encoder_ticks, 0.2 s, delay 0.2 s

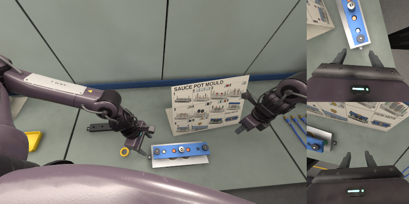R joints 99 63 -114 103 -73 1 88, 451 -331 1033, 0 0 -100, 65 -76 0, 44. L joints 91 53 -122 132 -44 -11 -116, 297 84 1001, -3 -39 -92, -100 8 0, 70. Torso joints 882. Base. Camera 127 15 1583, 57 13 -81, 21 -98 0
3178,2767,748,3217,1212,2056,3054,44,3086,2654,665,3552,1550,1927,732,70,882,0,0,2048

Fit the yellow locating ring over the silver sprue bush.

3179,2767,748,3217,1211,2057,3054,44,3037,2605,620,3523,1390,1772,777,70,881,0,0,2048
